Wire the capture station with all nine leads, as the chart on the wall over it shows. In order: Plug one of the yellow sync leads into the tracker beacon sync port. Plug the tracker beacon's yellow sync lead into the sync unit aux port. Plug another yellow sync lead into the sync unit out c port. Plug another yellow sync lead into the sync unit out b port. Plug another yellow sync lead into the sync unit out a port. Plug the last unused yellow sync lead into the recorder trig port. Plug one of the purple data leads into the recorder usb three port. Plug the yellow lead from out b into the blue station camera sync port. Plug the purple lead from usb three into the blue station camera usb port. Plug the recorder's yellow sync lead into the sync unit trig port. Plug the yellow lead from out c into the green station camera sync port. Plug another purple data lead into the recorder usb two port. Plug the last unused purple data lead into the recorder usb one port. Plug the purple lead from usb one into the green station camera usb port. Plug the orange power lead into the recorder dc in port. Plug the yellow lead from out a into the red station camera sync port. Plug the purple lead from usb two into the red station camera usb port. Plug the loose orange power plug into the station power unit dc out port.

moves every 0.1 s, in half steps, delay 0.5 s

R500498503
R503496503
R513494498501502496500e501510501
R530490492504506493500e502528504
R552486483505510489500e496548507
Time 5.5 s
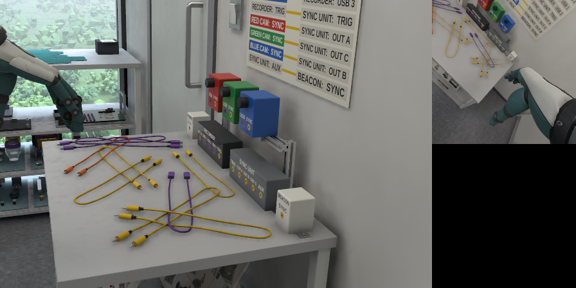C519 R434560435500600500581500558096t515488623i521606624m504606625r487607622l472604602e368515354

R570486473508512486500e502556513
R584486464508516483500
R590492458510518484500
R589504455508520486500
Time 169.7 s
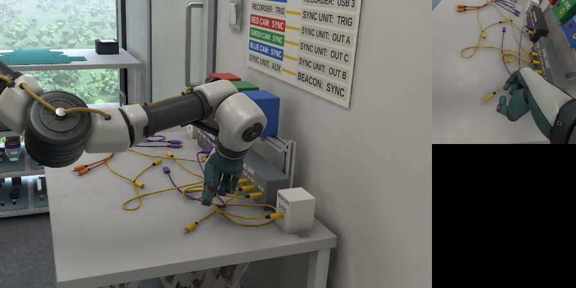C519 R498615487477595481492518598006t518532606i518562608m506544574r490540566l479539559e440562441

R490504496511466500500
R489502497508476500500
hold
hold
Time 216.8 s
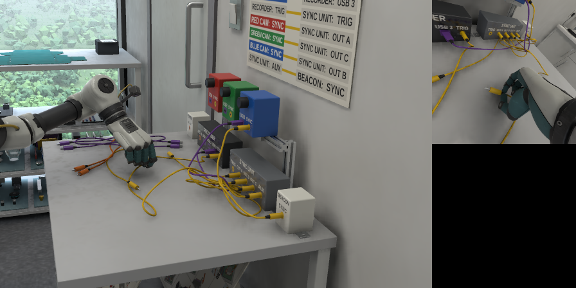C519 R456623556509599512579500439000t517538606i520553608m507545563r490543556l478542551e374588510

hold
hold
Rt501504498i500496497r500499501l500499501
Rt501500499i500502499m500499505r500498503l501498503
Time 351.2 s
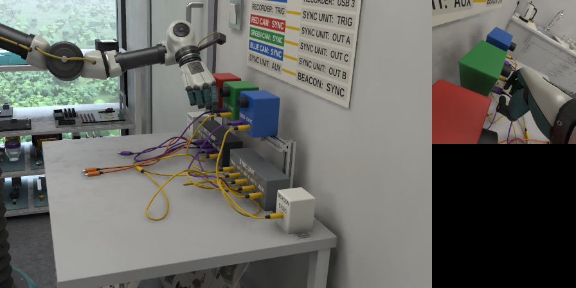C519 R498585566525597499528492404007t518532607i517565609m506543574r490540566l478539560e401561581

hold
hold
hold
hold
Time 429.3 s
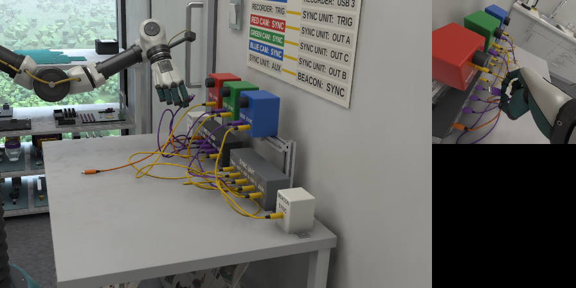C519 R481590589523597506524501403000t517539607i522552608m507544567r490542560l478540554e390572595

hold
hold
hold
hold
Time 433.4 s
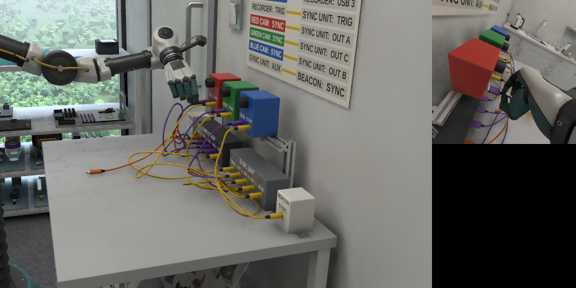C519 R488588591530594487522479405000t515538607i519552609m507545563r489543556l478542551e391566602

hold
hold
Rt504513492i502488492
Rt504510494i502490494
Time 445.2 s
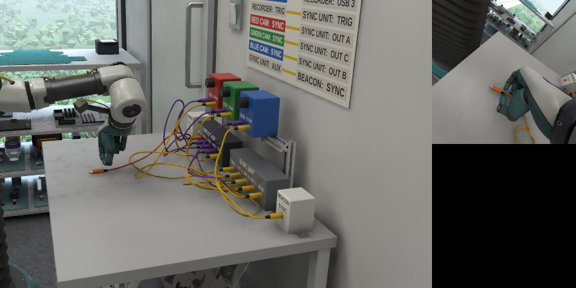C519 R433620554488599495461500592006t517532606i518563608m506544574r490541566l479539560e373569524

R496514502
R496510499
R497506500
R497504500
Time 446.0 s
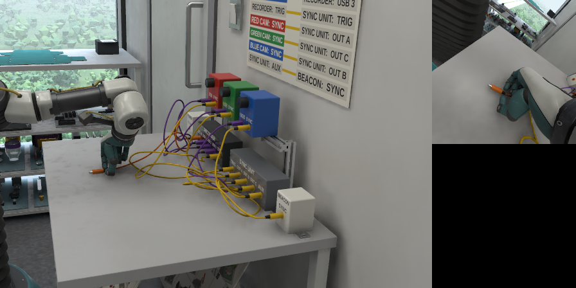C519 R433628558487599494461500592006t517532606i518562607m506544574r490541566l479539560e374576530

hold
Rt500504501i500496501
hold
Ri500496501
Ri500496501
Rt500502501i500496501
Rt500497500i500496500
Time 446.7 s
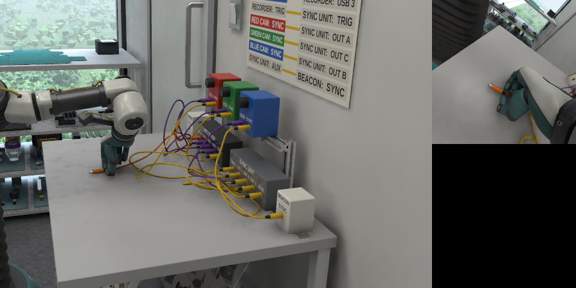C519 R433628558487599494461500592005t517532606i518562607m506544574r490541566l479539560e374576530

Ri500496500
Rt500500499i500499499
Rt501506498i501496498m500500497r500500498l500500498
Rt501510496i501493496r500500497l501500497
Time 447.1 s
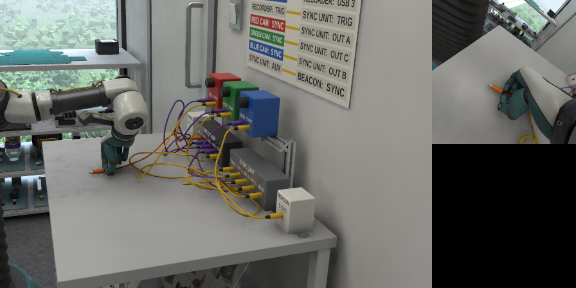C519 R433628558487599494461500592000t517536606i519557607m506544574r490541566l479539560e374576530

Rt501510496i501492496m500500497
Rm500500497r500500497l501501497
R496498502i502492496m500500497r500500497
R496492502m500500497l500500498
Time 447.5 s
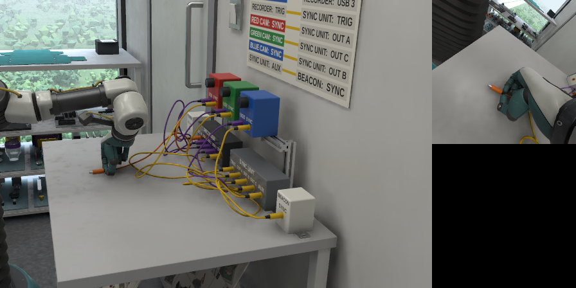C519 R433628558487599494461500592000t518536605i519554606m506544574r490541565l479539559e374576531

R497486500t501509496m500500497r500500497l500500498
R497480500t501507497i497494497m500500497l500500498
R497476500t501504499i496497499m500500497r500501497l500501498
R496476502t501503499i497497499m500500497l500501498
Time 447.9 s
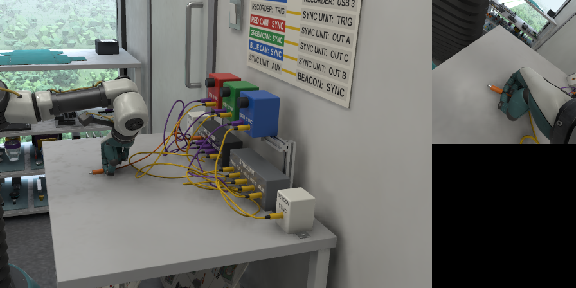C519 R433628558487599494461500592000t518538605i520553606m506544569r490541561l479540555e374576530

R496480502i500496498
R497488500m500501498r499501499l500501499
Ri501495498r499501499l500501499
hold
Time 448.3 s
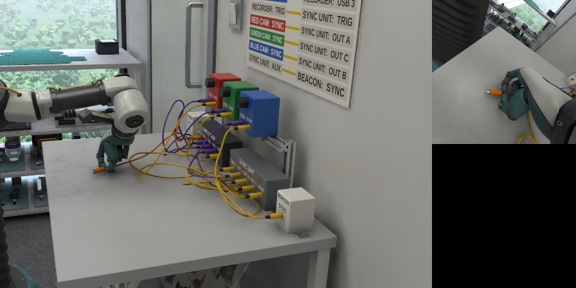C519 R433626558487599494461500592000t517538605i521553607m506544566r490541559l479540553e374575530

hold
R503482511501510501500t502506498i501494497r500501499
R509468522501520501500
R518450536503532503500
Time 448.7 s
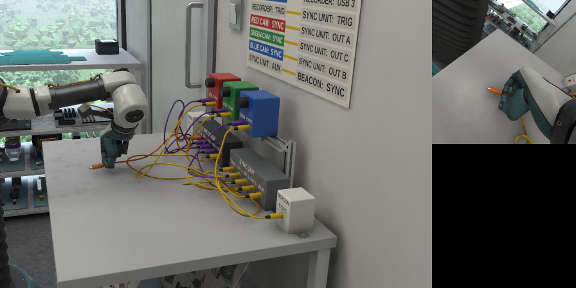C519 R433624558487599494461500592000t517537606i519553608m506545563r490542557l478541551e374573528

R521440548504542504500t501507497
R525428560506554506500i500494496
R527424570506562508500
R529430577507566510500
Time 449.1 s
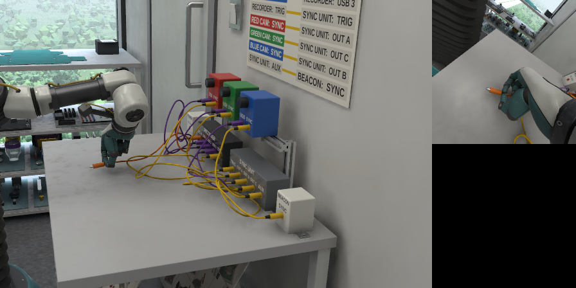C519 R434621560486599495467500594000t517537606i520553608m506545563r490543556l478542551e374572528

R529438580506566508500t502508496i502492495
R527452579504564504500t502510495i502491494
R526462577503562503500t502511494i501490493
R526474574503560500500t502512494i500489493
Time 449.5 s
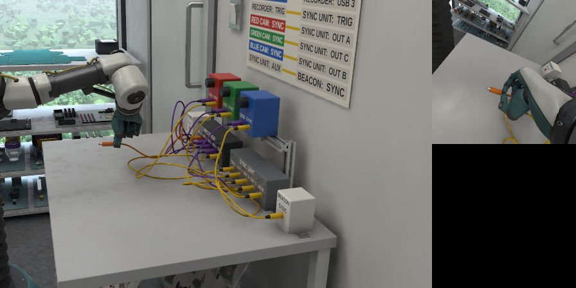C519 R439611569483598502494497600000t516538606i519553608m506545563r490543556l478542551e375569525

R524482573504560498500t503513493i501487492
R520490569504562496500t502511494i499489493
R518496562506562494500t503513493i501487492
R518500553507562496500t503514492i502486491
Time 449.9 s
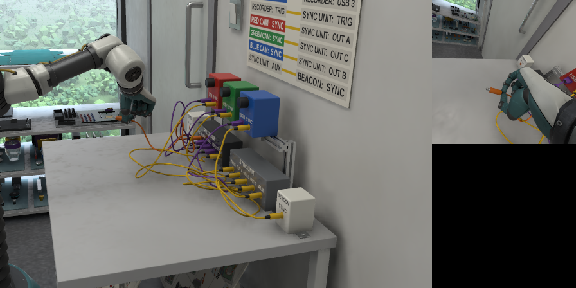C519 R445599587482597515543494590000t517538606i521553608m506545563r490543556l478542551e374569525

R518504545508564497500
R519508538510566498500
R519510529511568500500
R519514524511570503500
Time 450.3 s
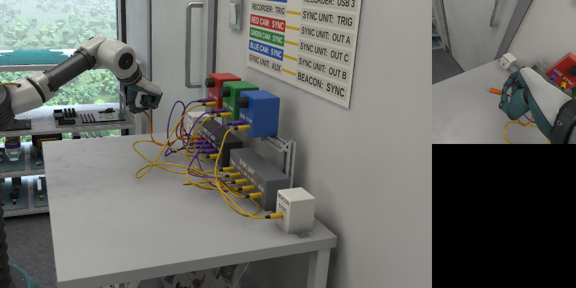C519 R451597601492597523576491565000t516539606i520553608m506545563r490543556l478542551e373581534

R517518519511572505500
R517520519512572508500
R517524519513572510500
R516526524512570511500
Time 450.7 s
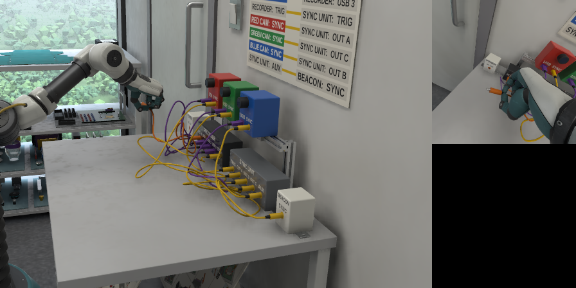C519 R456598609505595531596487526000t516539606i519553608m506545563r490543556l478542551e368595552

R513532527509572511500
R511536532507572510500
R508540538506572508500
R505542544503570508500
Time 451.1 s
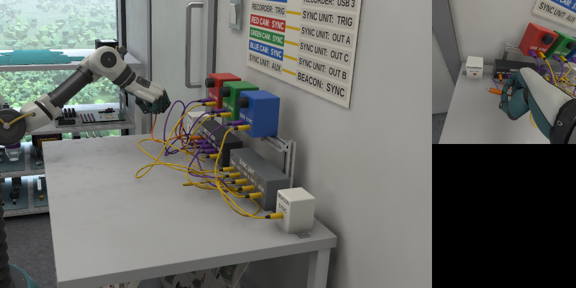C519 R460602613516592535597492477000t516539606i519553608m506545563r490543556l478542551e365602574

R501544551500570506500t503513493i502488492
R496544554496566499500t503511494
R491544555494560494500t502507496i501492495
R498538548493544493500t502506497i501493496
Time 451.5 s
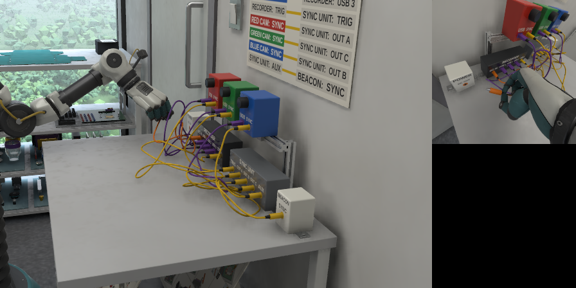C519 R463609619526591531575501434000t516539606i519553608m506545563r490543556l478542551e363600595

R511530538494528494500
R522522524
R527516515
R519506507
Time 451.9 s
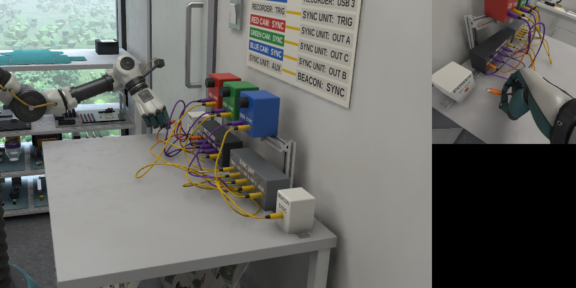C519 R464619628536592515538500408000t516539606i519553608m506545563r490543556l478542551e365592612

hold
hold
hold
R503496494
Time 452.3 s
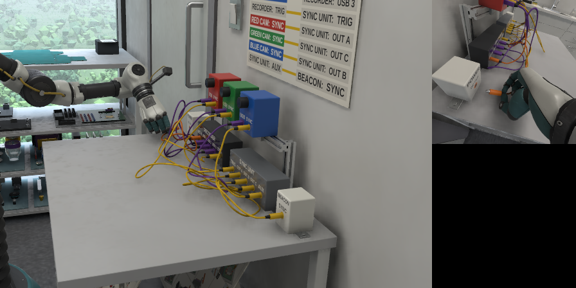C519 R468624634540591508527497404000t516538606i520553609m506545563r490543556l478542551e370583618

R508496491499500499500
R511494494
R508494500
hold
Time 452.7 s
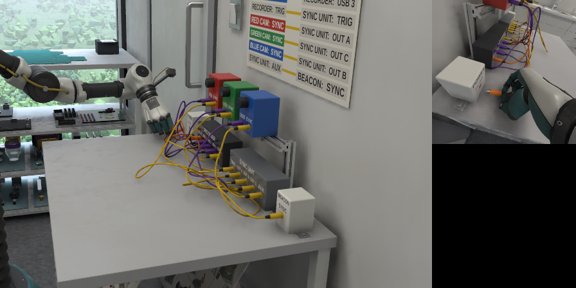C519 R469625634540591508527497404000t516538606i520553609m506545563r490543556l478542551e371582618

hold
hold
R500496503
R503496503
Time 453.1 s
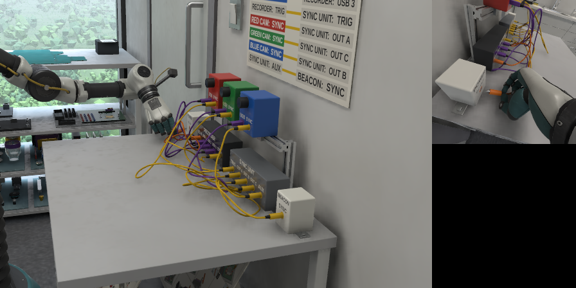C519 R471624633540591508527496404000t516538606i520553609m506545563r490543556l478542551e373581617

R506496503501500501500
R506496503
R504496504500500500500
R503494506
R500492506
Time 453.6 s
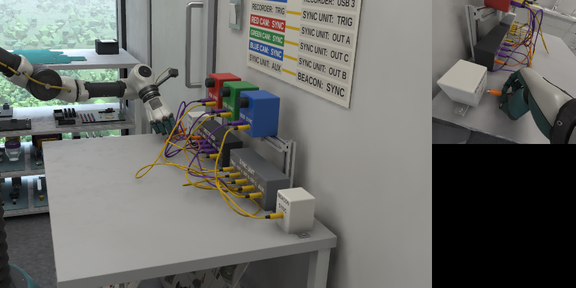C519 R471625633540591508527496404000t516538606i520553609m506545563r490543556l478542551e373580618

R499488507
R497486509t503509496i501492495
R496486510t503510495i501490494
R496486510t503511494i501489493
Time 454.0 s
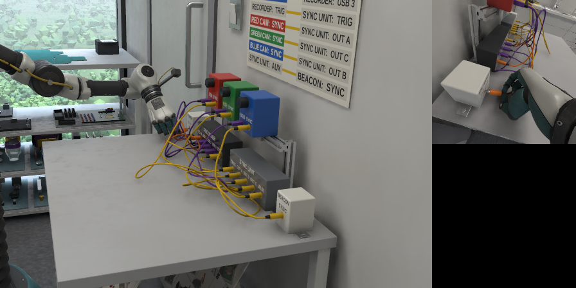C519 R473625634540591508527497404000t516538606i520553609m506545563r490543556l478542551e376577619

R496486510t503512493i501488492
R497486511t504514492i501487491
R496486513i501486491
R497486511
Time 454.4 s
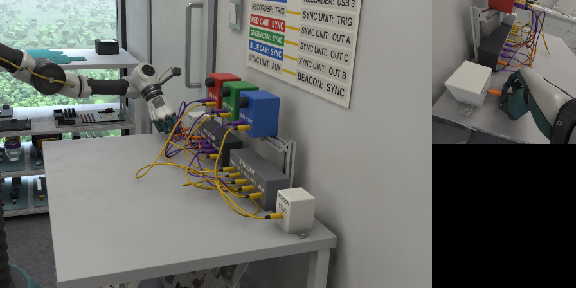C519 R473624635540592508527497404000t516538606i520553609m506545563r490543556l478542551e376576619

R499488510
hold
hold
hold
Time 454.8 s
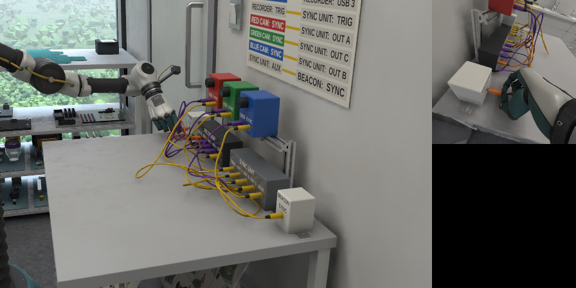C519 R473622636540592508527497404000t515539606i519553608m506545563r490543556l478542551e375576620

hold
R503494506t504517490i503483488
R507494507t506524482i505477480
R510492510t506525481
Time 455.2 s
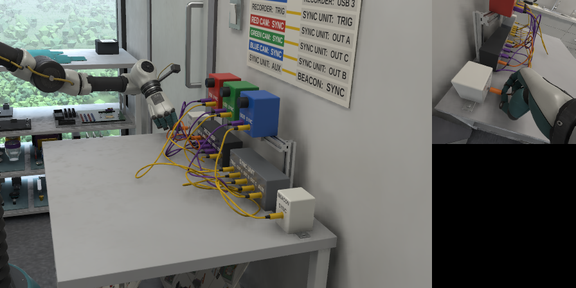C519 R472622637540592508527497404000t515539606i519553609m506545563r490543556l478542551e375575621

R510490512i506476479
R512488514
R512486517
R513488515
R513486518
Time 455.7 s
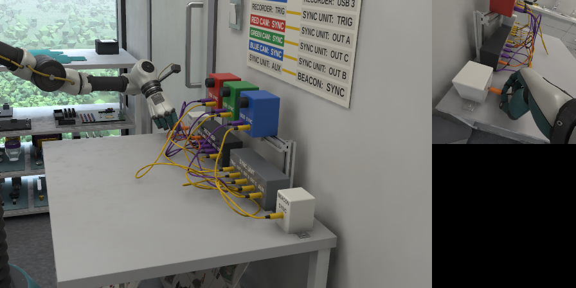C519 R473622637539592507526496404000t515539606i519553609m506545563r490543556l478542551e376574621

R517484519
R519484518
R520484516
hold
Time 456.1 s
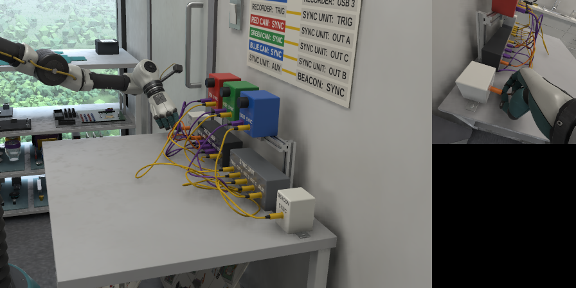C519 R474622638539592507526496403000t515540606i519554608m506545563r490543556l478542551e379569622

R504502504500500500500
hold
hold
hold
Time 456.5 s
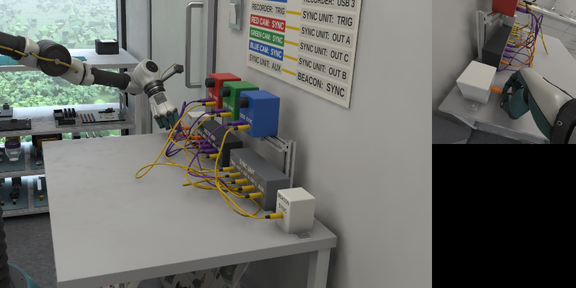C519 R474622638539592506525496403000t515542605i519555608m506545563r490543556l478542551e381562624

hold
R502496507
R500496506
R499496504
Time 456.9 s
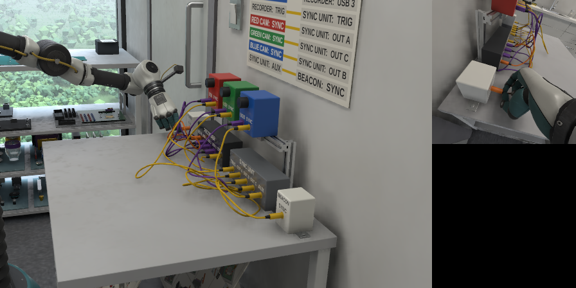C519 R474623638539592506525496403000t515542605i519555607m506545563r490543556l478542551e380564623

R497494503
Rt507522484i506474482
Rt506518487i505478485
Rt505514491i504481489m500501499r500501499
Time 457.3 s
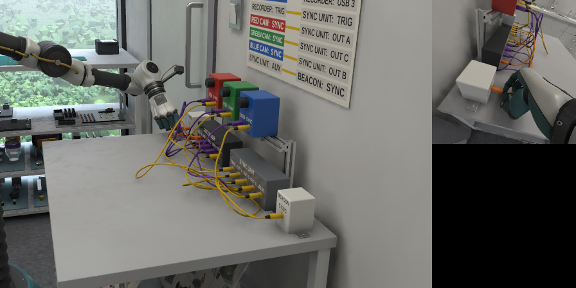C519 R474623638539592506525496403000t515542605i519555607m506545563r490543556l478542551e380565623

R499492504t504511493i503485492l500501499
R499490504t503507496i502489495
R500486503t503506497i502490496
R500482503t503505497i501492496l500499501
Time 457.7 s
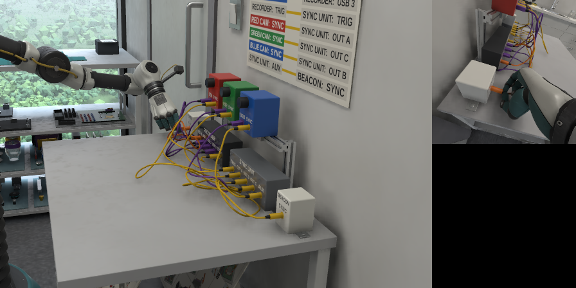C519 R474623638538592506525496403000t515542605i519555608m506545563r490543556l478542551e379568622

Rt502504498i500492496m500499501r500500501
Rt502504498i500493496l501499501
R500492503t502504498m500499502r500499501
Rt502503498i501494497m500500502r500499501l501500501
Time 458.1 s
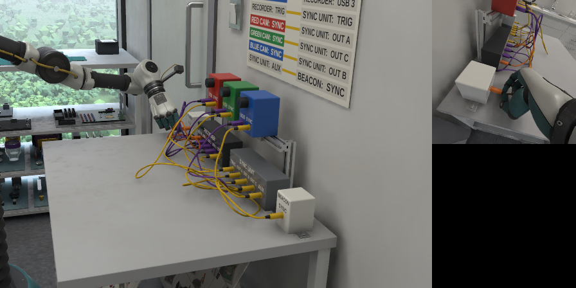C519 R474622638538592506525496403000t515540606i519555609m506546562r490544555l478543550e379569622

Rm500500502r500499502l501499502
R502492504t503507496i502491495m500500503r500499503
R503492508t504515491i504483489l500499502
R505492513t506523483i506477481m500500501l500500501
R507490515t506525481i506475478m500500499r500501498l500501499
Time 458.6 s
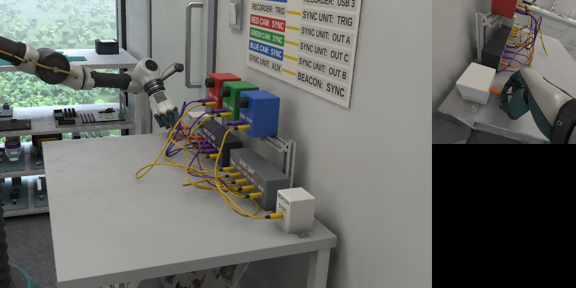C519 R474621638538592506525496403000t515539607i519554609m506545564r490543556l478542551e378569622

R510488515m500500498
R513488515m500500498l500501498
Rm500501498r499500498e520438511
R513486512
Re503490500
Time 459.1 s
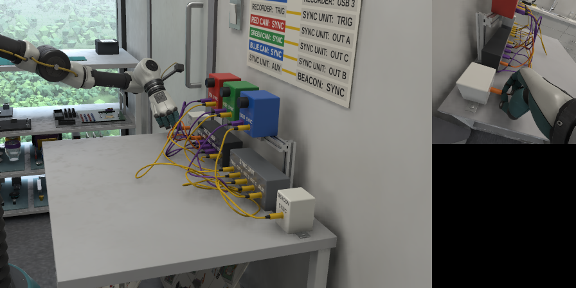C519 R474621638538592506525496403000t516540606i519555609m506544566r490542559l478540554e380565623

R509488508
R503492506
R497494503
R496494502
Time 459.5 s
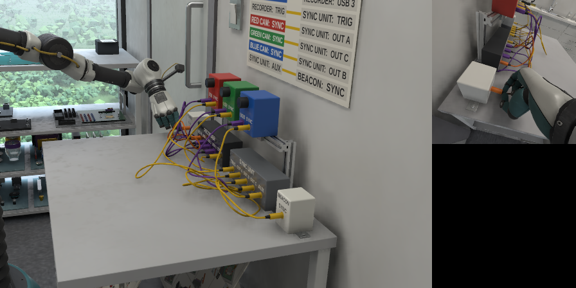C519 R474621639538592505524496403000t515541606i518556609m506545564r490543557l478542551e382558624

R499494504
R500492506
hold
hold
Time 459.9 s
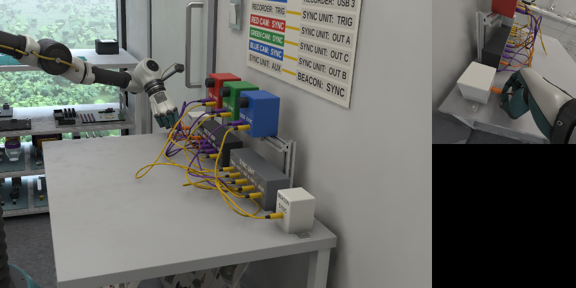C519 R474621638538592506525496403000t515541606i518556609m506545563r489543556l478542551e380565623

Ri506474480r500501500
Rt505519485i505477483m500499501r500500501l500500501
Rt504508494i503489492m500499505r500499502l501499504
Rt502495500i500502498m500497508r501497506l501498506
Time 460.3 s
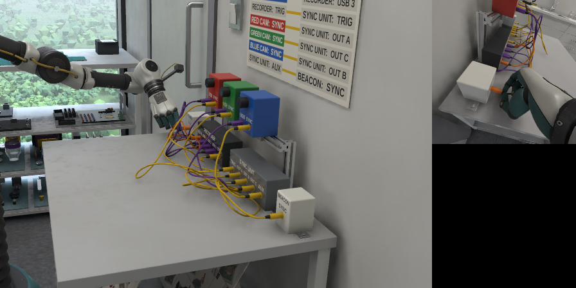C519 R474621639538592506525496403000t515541606i518556609m506545563r489543556l478542551e379568623

Rt502492501i499506499m500499505r500498505l501498506
Rt502491501i499506500
Rt501494501i500505500m500500502r500500502l500499502
Rt500498500i500502500m500500502r500500502l500500502
Rt500501500i500499500m500500502r500500502
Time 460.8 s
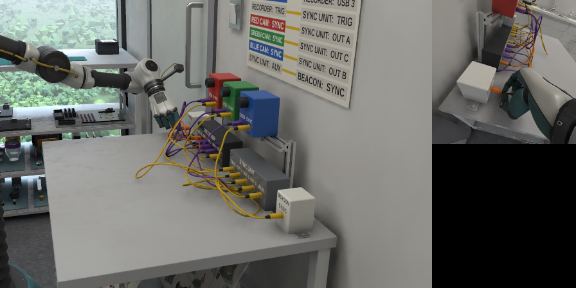C519 R474621638538592506525496403000t516540606i518556608m506544566r490542558l478541554e379568622

R491492497m500501503r500500502
R489486497m500500502r500500502
R476476496m500500502
R462464491
